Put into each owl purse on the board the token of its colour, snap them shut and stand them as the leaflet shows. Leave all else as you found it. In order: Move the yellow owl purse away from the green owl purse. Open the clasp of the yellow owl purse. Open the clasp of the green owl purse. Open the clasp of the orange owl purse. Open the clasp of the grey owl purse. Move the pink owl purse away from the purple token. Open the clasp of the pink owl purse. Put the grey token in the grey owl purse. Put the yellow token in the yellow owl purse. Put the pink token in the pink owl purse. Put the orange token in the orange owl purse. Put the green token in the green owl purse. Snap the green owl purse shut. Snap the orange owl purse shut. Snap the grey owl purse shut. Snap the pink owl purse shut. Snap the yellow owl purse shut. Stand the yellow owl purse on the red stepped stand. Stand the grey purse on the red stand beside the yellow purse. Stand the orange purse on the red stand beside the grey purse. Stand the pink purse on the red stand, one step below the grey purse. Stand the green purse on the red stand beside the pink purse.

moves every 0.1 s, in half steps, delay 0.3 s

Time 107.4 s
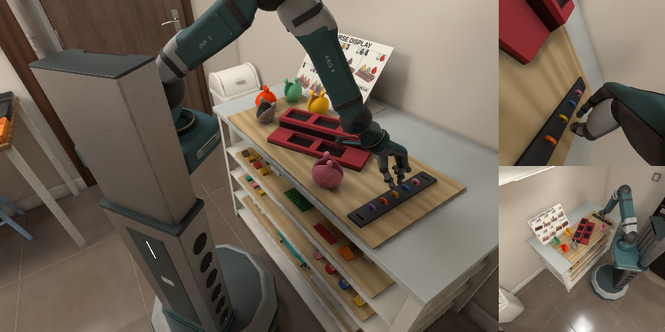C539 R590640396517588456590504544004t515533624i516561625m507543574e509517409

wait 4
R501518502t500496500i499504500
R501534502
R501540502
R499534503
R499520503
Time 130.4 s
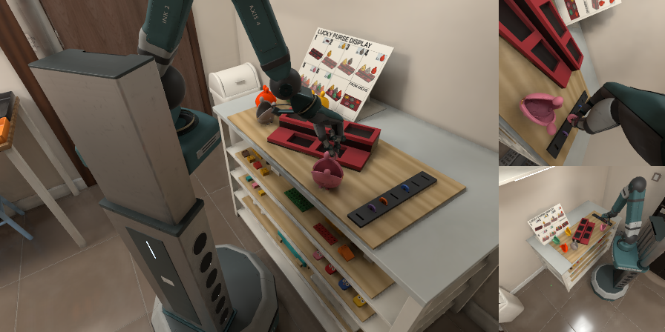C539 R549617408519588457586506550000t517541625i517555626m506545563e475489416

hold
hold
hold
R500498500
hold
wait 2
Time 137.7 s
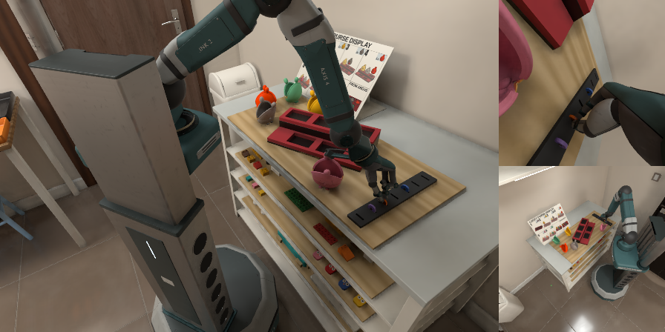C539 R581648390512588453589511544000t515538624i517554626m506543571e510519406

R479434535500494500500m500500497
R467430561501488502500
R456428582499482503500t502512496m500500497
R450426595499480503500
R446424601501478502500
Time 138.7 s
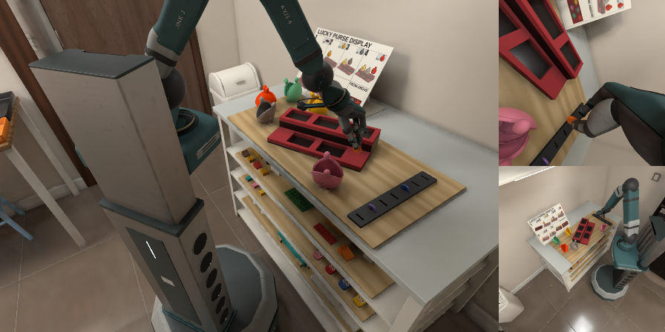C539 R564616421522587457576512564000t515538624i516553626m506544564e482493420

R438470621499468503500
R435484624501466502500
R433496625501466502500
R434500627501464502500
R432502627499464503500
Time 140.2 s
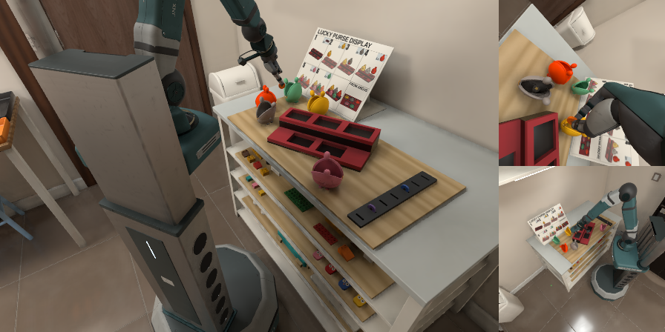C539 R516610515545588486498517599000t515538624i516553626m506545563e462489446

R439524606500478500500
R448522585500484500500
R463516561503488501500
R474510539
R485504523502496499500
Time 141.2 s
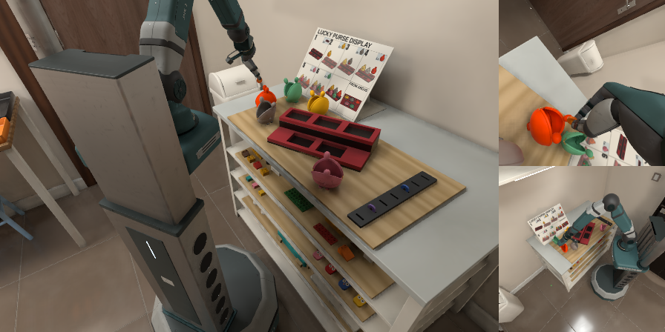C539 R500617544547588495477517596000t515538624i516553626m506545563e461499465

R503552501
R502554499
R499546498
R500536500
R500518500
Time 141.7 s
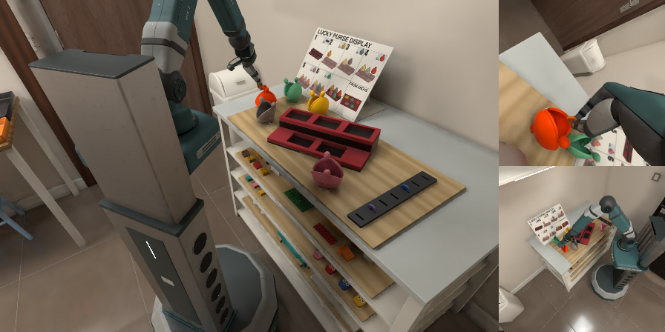C539 R500626544547588495477517596000t515538624i516553626m506545563e463504470

hold
R499500498
hold
Rt503510497i502490497
R500498500t501503499i501497499
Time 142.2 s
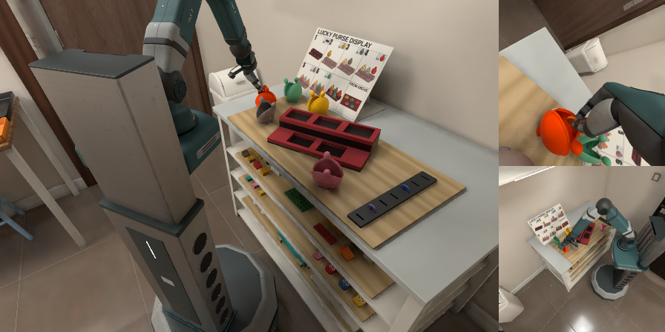C539 R500631544547588495477517596000t515538624i516553626m506545563e465506473

Rt500499500i500501500
R500496500t499496500i499503499
Rt500495500i499504499
R500496500t500494500i499508499m500500502
Rt500497500i499506500m500499507
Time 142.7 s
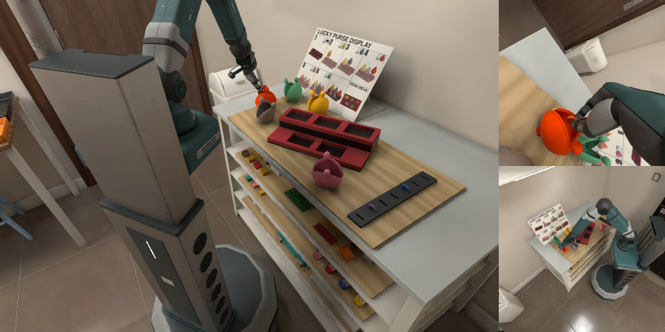C539 R500630544547588495477517596000t515535624i516555625m506545563e465506472

R500498500t500500501m500499505
Rt500502500
Rm500499504
Rt500501500
R500496500
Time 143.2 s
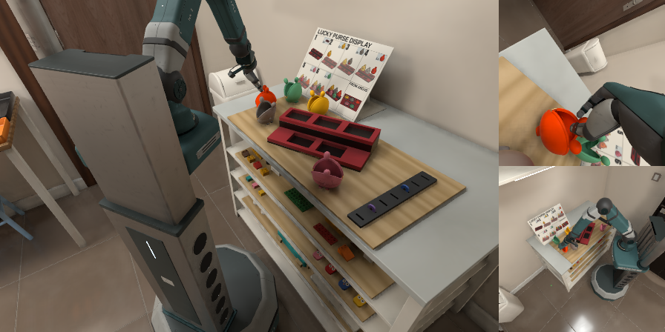C539 R500630544547588495477517596005t515533624i515561625m507543569e464506472

R500474500m500500502
R499450503499502503500m500501502
R498438518499510509500
R496440540501522519500
R493464579500542534500
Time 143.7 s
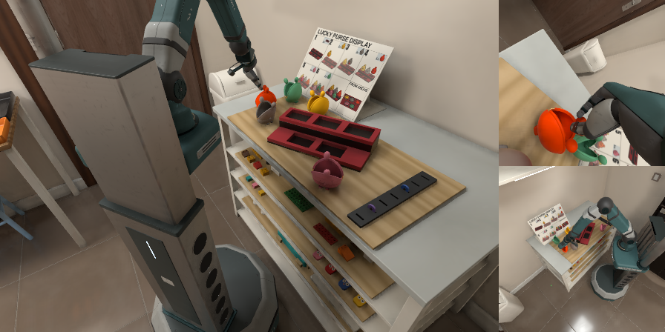C539 R500625544547588495477517596004t515533625i515561625m507543573e463503470

R490492612500562547500
R488508630498574552500
R486510631497580550500
R484508623496578546500
R485510614495574538500
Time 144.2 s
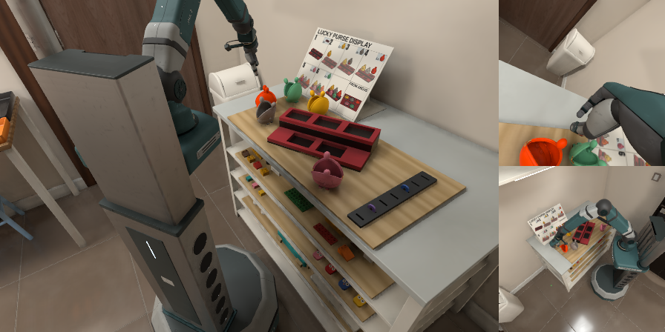C539 R496618569505598481520518596004t515533625i515561625m507543574e464511478

R488508596496562529500
R491506574498548522500
R494502547499532513500
R496502529499520509500
R499500515501510504500
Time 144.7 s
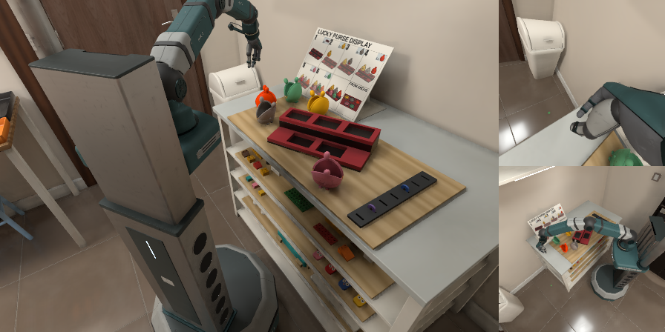C539 R492620592469593483559533574004t515533625i515561625m507543574e467542495

hold
hold
R500498500500500500500
hold
hold
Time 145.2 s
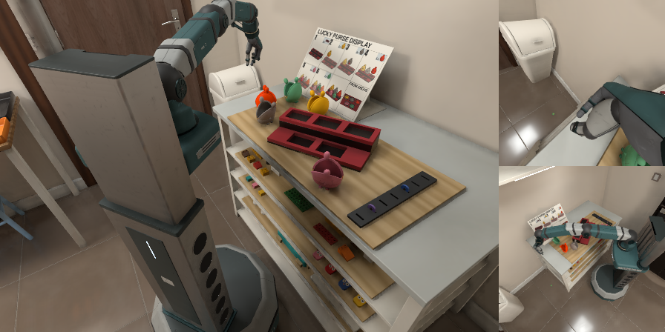C539 R491620596464592486564536568004t515533625i515561625m507543574e467550497

R504482482503498497500
R508462459505494496500
R513438431508490493500
R519428414509490490500
R531426399510492488500
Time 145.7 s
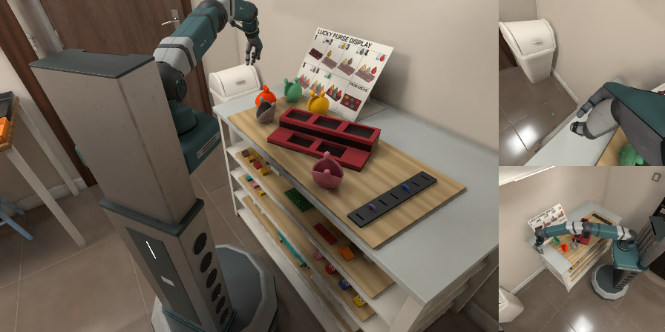C539 R492617592465593487564534569004t515533625i515561625m507543574e466539494

R546436389508494488500
R567454386506500487500
R584472386505504490500
R596484386503508490500
R600488384502512489500
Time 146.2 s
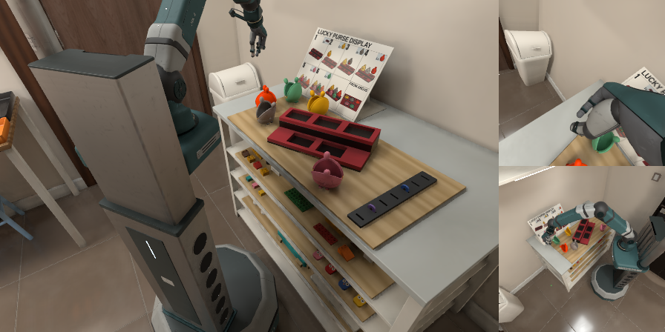C539 R502600567476597494563520575004t515533625i515561625m507543574e466507473

R602490384502514489500
R602492384500514489500
R601494382500516489500
R600494378500518489500
R595494376498518490500
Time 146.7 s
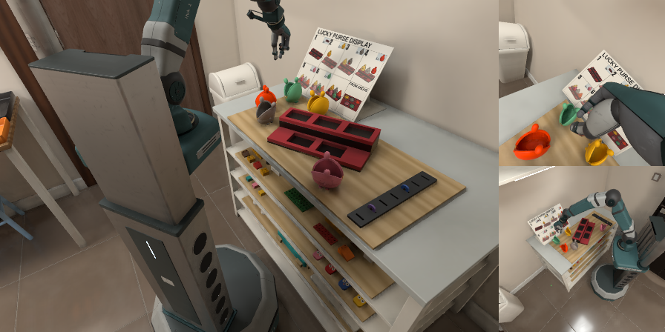C539 R529596535487599500573510568004t515533625i515561625m507543574e470496456

R592496372497520492500
R588498369498522494500
R587498366498524494500
R582500363498526494500
R579500362498526494500
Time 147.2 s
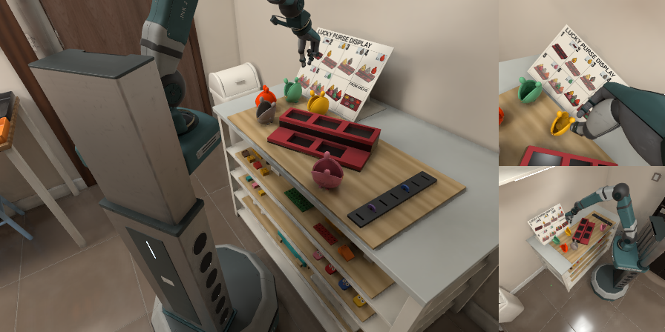C539 R549595507493600501583505555004t515533625i515561625m507543574e473492443

R577502361499528496500
R576502359497528497500
R570502355497528497500
R562502351497528497500
R551502349497528499500
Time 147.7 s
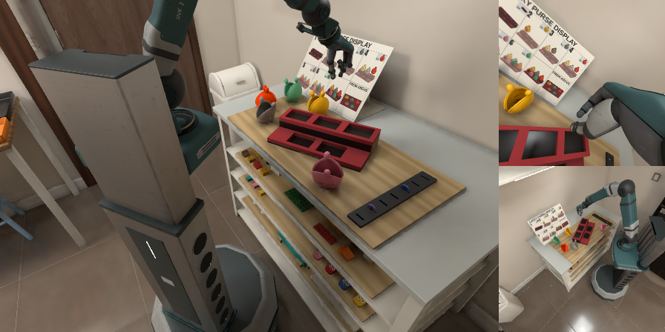C539 R568595474498600502594501534004t515533625i515561625m507543574e477491432

R541502346497528499500
R529502342497530499500
R518502342497530499500
R510500341497530499500
R503500339498530501500
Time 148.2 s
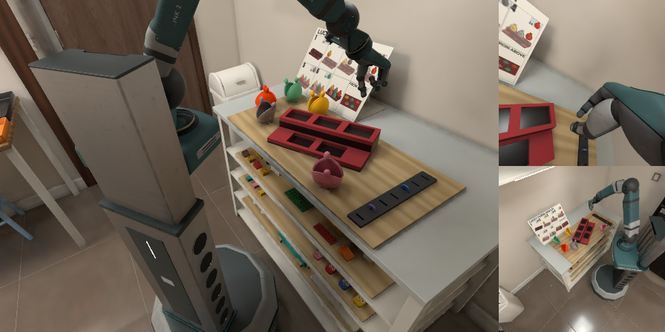C539 R580595437500600501600500510004t515533625i515561625m507543574e480492422

R494500340500532500500
R486502341500532500500
R476502343498532501500
R465502342498530501500
R454500346498530501500
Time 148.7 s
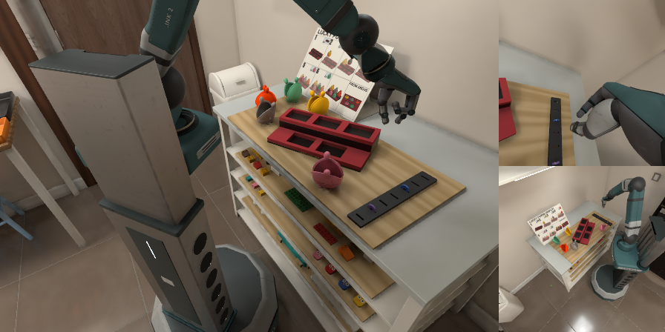C539 R580595398500600501598500482004t515533625i515561625m507543574e479491411

R441500351500532500500
R430502355500532500500
R423502362498530501500
R425502376498528501500
R430500391501526502500
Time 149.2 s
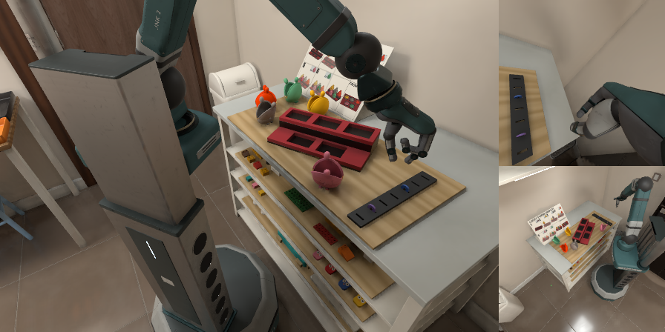C539 R565595358501600500589500454004t515533625i515561625m507543574e475491401

R445500416501520502500
R463502439498514501500
R479502465
hold
hold
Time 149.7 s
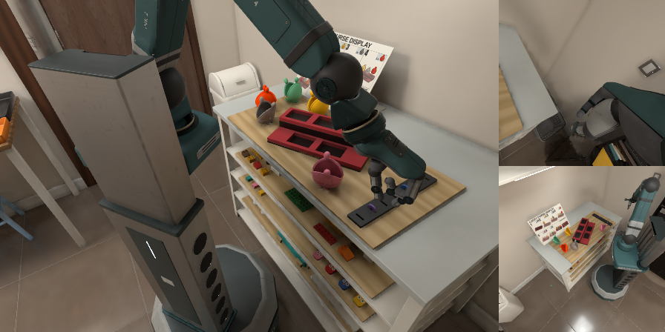C539 R552595337501600500579499439004t515533625i515561625m507543574e470490396

hold
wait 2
B500500502
B499500509
B498500519
B496500529
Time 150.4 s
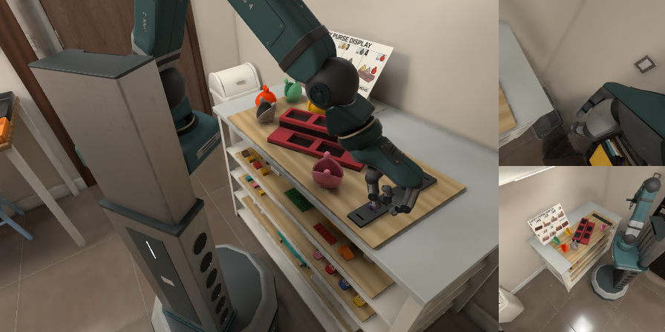C539 R551595336500600500579499439004t515533625i515561625m507543574e470490395

B495500538
R501500502 B494500547
B494500556
B493500563
B492499570
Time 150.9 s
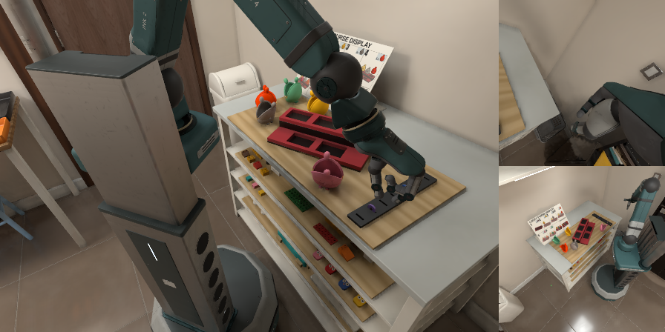C539 R556595346500600500584499446004t515533625i515561625m507543574e470490397

B491499575
R501500502 B491499579
B490499581
B490499584
B490499585
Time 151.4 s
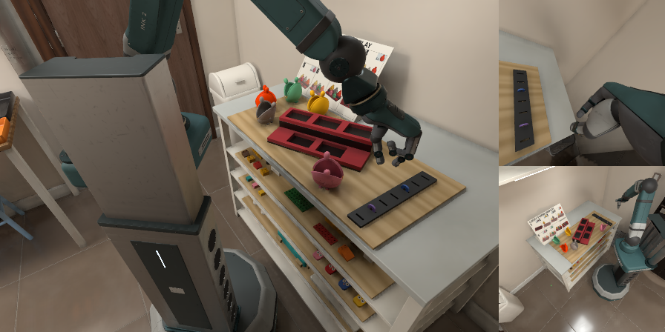C539 R565595374501600500595499468004t515533625i515561625m507543574e469490403

B490499585
B490499583
B490499580
B491499575
B492499570
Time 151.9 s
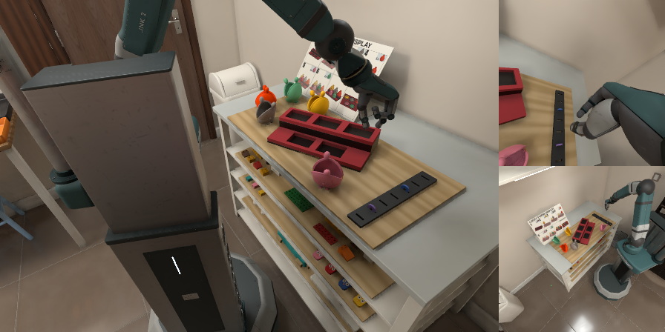C539 R567595413501600500600499501004t515533625i515561625m507543574e467490408

B493499564
R500500500 B493499557
B494499549
B495500540
B497500531
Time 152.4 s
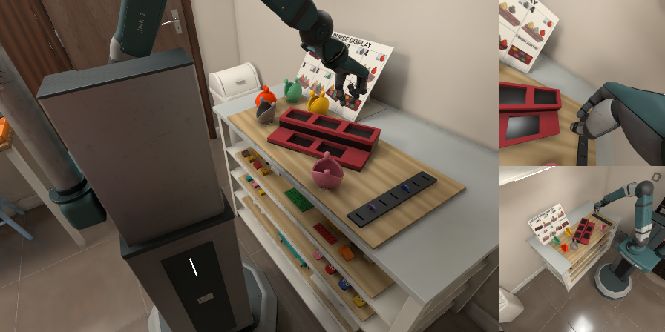C539 R559595441501600500597499526004t515533625i515561625m507543574e463490412

R500500500 B498500521
B499500511
B501500503
B506500500
R500498500 B513500500
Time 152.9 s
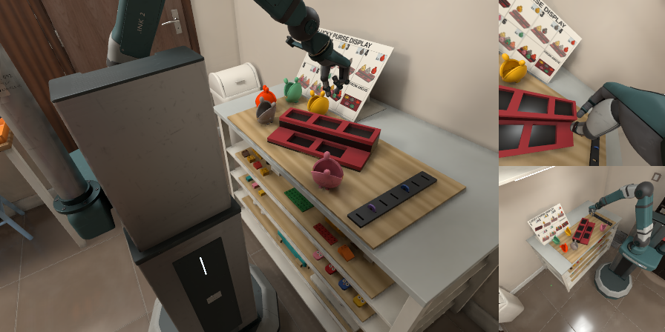C539 R554595452501600500594499535004t515533625i515561625m507543574e462490414

B519500501
B525500501
B531500501
B538500501
B543500502
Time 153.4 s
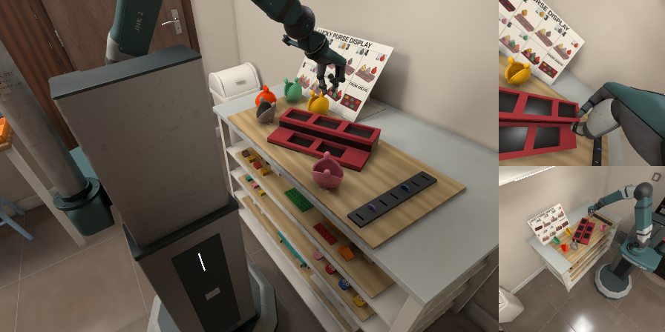C539 R551595457501600500594499535004t515533625i515561625m507543574e458490420

B548500501
B553500501
B558500501
B562500501
B566500500
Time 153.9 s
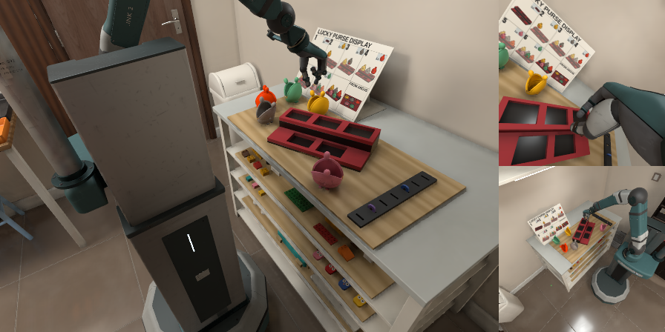C539 R540595475501600500594499535004t515533625i515561625m507543574e446490439

B569500500
B572500500
B574500501
B575500501
B576500501
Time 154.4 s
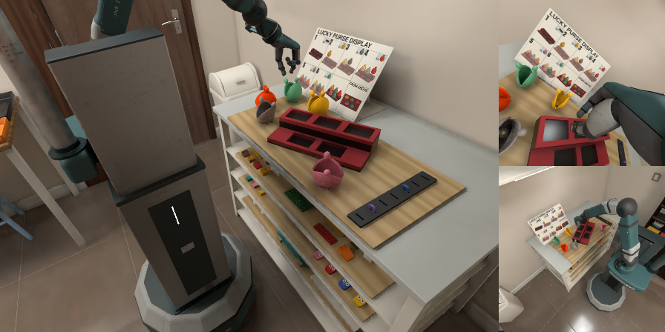C539 R522595504501600500594499535004t515533625i515561625m507543574e427490468

B577500500
B577500500
B577500500
B576500500
B574500500
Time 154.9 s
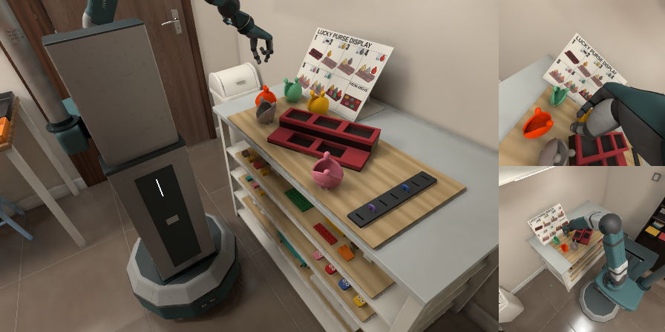C539 R501595537501600500594499535004t515533625i515561625m507543574e406490502

B571500501
B569500501
B566500501
B562500500
B558500500
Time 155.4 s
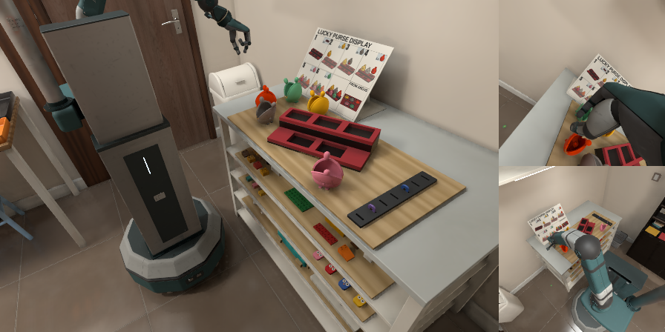C539 R478595573501600500594499535004t515533625i515561625m507543574e386490534

B553500500
B548500500
B543500500
B538500500
B532500500
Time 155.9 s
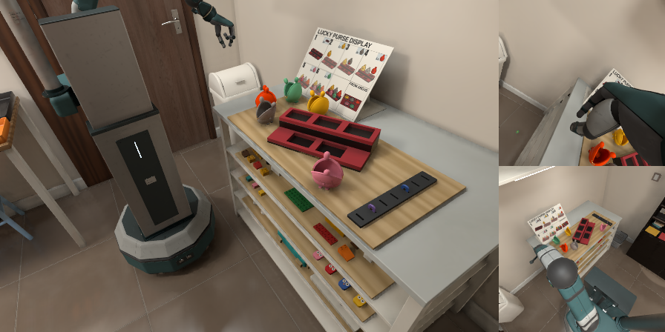C539 R464595596501600500593499535004t515533625i515561625m507543574e370490559

B526500500
B519500500
B513500500
hold
hold
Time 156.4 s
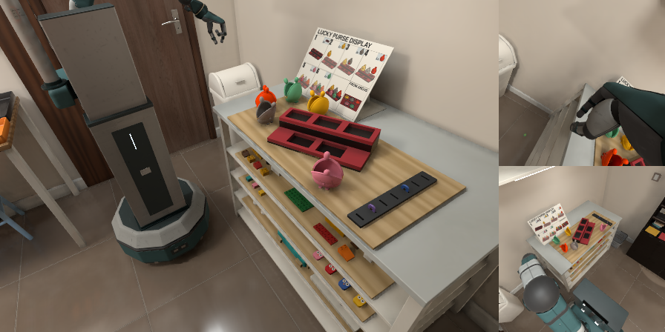C539 R455595611501600500593499536004t515533625i515561625m507543574e362490572

hold
hold
hold
hold
hold
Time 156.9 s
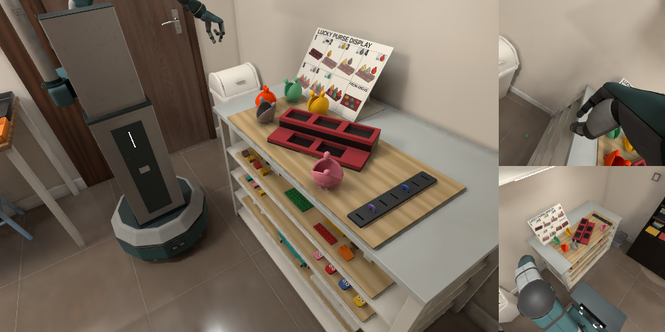C539 R454595612501600500593499536004t515533625i515561625m507543574e361490573

hold
R500504500
R500510500e500510500
R500518500e500520500
R500524500e497528499
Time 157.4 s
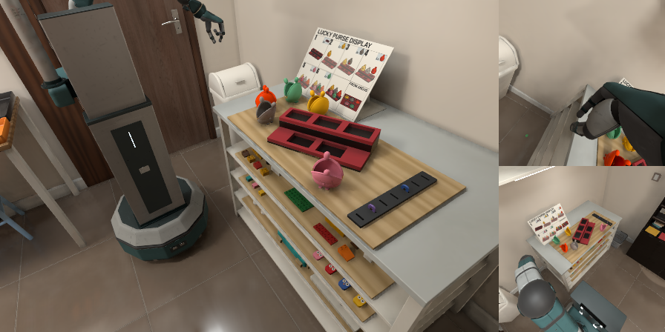C539 R454595612501600500593499536004t515533625i515561625m507543574e361490573

R500530500e498532501
R500538500e500538500
R500544500e500542500
R500548500e503546501
R500554500e505546502
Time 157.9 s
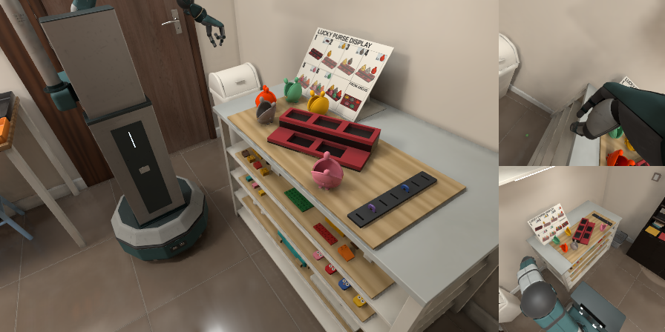C539 R454601612501600500593499535004t515533625i515561625m507543574e361498573

R500550500e505544502
R500544500e500542500
R498540501e497542499
R498542501e497542499
R500542500e500542500
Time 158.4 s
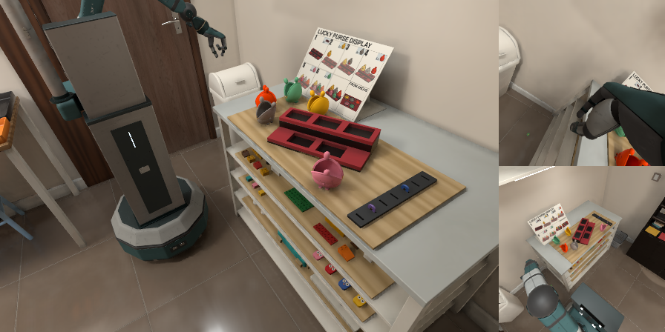C539 R454614612501600500593499535004t515533625i515561625m507543574e362509574

R500544500e502542499
R500542500e500542500
R500544500e500544500
R500542500e497544499
R500544500e500544500
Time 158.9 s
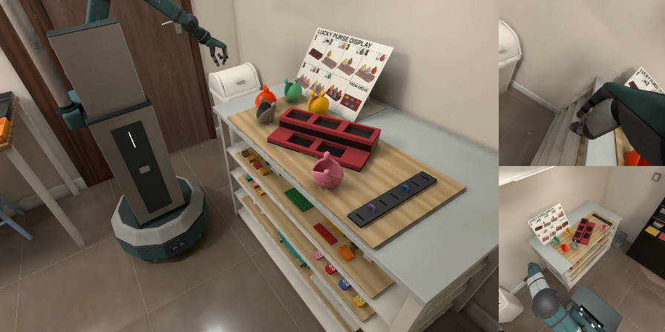C539 R454625612501600500593499536004t515533625i515561625m507543574e362520574

R500542500e500542500
R500542500e500542500
R500544500e500544500
R500544500e500544500
R500542500e500544500
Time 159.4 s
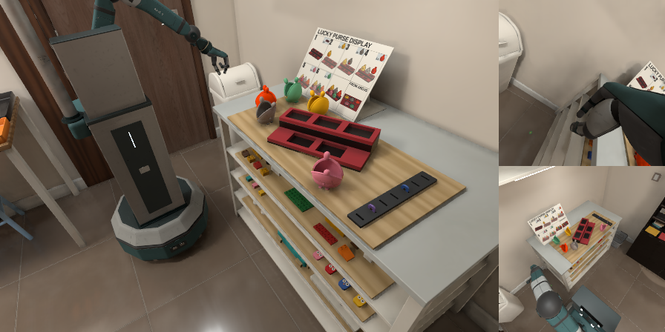C539 R454638612501600500593499536004t515533625i515561625m507543574e362532574

R500540500e497542499
R500544500e500544500
R500544500e500544500
R500544500e500544500
R500544500e500544500
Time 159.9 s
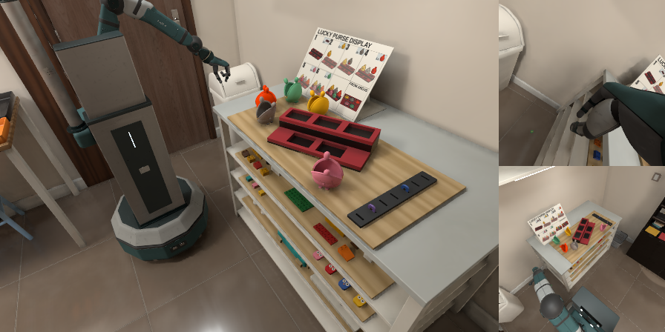C539 R454649612501600500593499536004t515533625i515561625m507543574e362543574

R500544500e500544500
R500544500e500544500
R500542500e498542501
R500542500e500542500
R500540500e500542500
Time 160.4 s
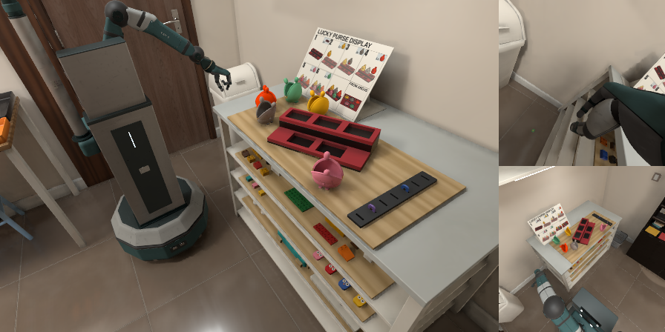C539 R454659612501600500593499536004t515533625i515561625m507543574e362554574

R500542500e500542500
R500542500e500542500
R500542500e500542500
R500544500e500542500
R500542500e500542500
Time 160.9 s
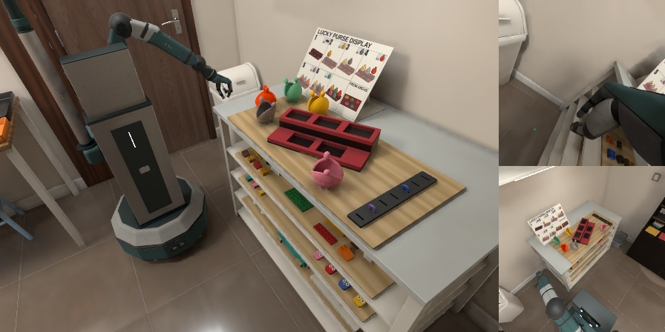C539 R454670612501600500593499536004t515533625i515561625m507543574e362565574

R500540500e498542501
R500540500e497542499
R500544500e500544500
R500544500e500544500
R498542501e498544501
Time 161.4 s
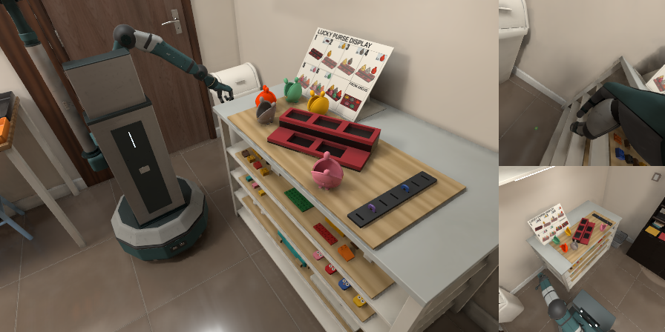C539 R454681612501600500593499536004t515533625i515561625m507543574e362577574

R498538501e496542500
R500532500e495540498
R502524499e495530498
R500516500e497520499
R500510500e500510500
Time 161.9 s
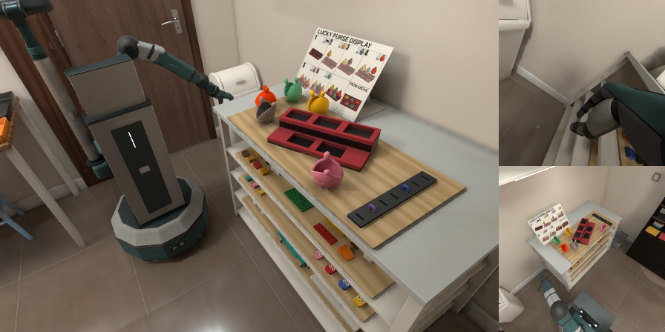C539 R454692612501600500593500536004t515533625i515561625m507543574e361588574

hold
hold
hold
R500502500
R500506500
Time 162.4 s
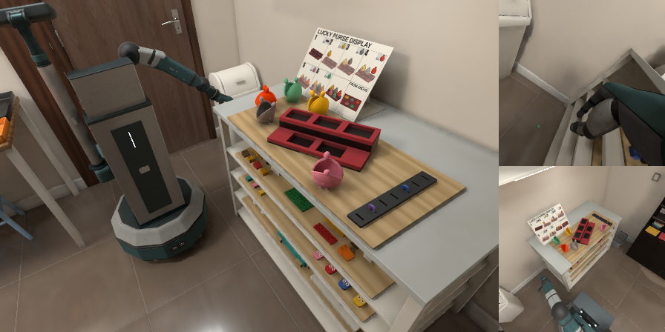C539 R454695612501600500593499536004t515533625i515561625m507543574e361590573

R500516500e500514500
R500526500e498526501
R500534500e497538499
R500540500e500542500
R500550500e503546501
R500554500e505546502
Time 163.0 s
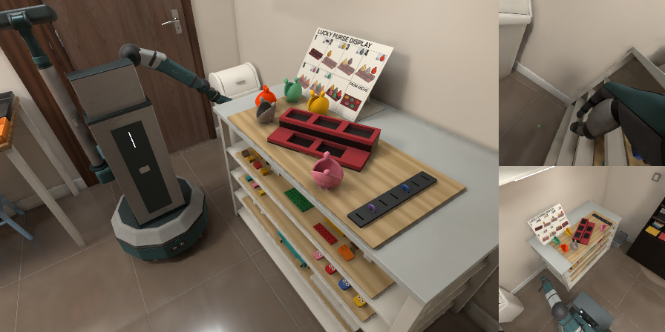C539 R454700612501600500593499536004t515533625i515561625m507543574e361595573

R500552500e505546502
R500546500e503544501
R500544500e500542500
R500540500e498542501
R498542501e500542500
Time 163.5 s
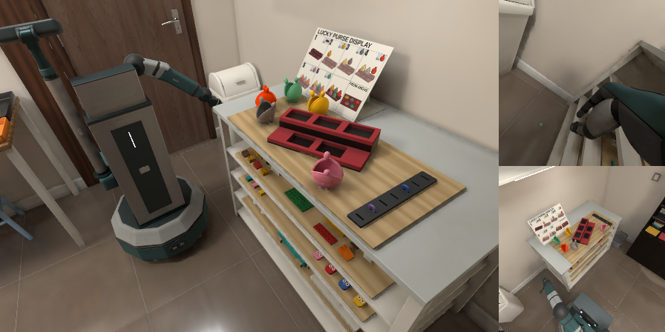C539 R454712612501600500593499536004t515533625i515561625m507543574e362607574

R498542501e500542500
R500544500e500542500
R500542500e500544500
R500544500e500544500
R500542500e500544500
